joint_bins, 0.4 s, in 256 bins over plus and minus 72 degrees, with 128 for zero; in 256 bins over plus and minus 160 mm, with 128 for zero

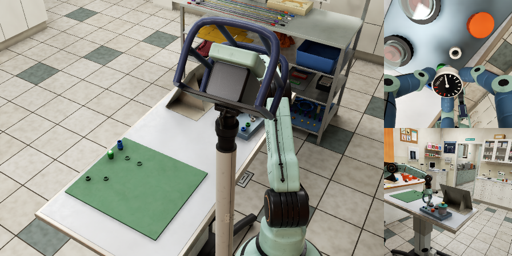R joints 10 43 58 1 72 123, 621 -110 117, -1 -1 -100, -68 -73 1, 34, tips 0 -26 146, 21 12 146, -22 12 146. Torso joints 282. Base. Camera -743 438 1225, 75 -15 -64, -20 -98 0

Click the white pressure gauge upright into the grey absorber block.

128 128 127 128 128 128 34 128 128 128 128 128 128 128 128 128 128 144 117 129
